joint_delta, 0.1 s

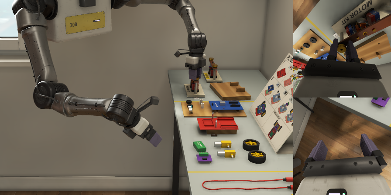R joints 32 13 -15 71 59 -88 112, 596 -153 905, 6 66 -74, 99 -15 -5, 94. L joints 31 85 -65 118 69 -62 36, 327 458 922, 0 0 -100, 1 100 0, 25. Torso joints 442. Base. Camera 1554 -1152 1557, -65 68 -35, 72 69 0

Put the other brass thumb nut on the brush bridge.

R500500500501500500501500 L499500499499499502485476 B500500500
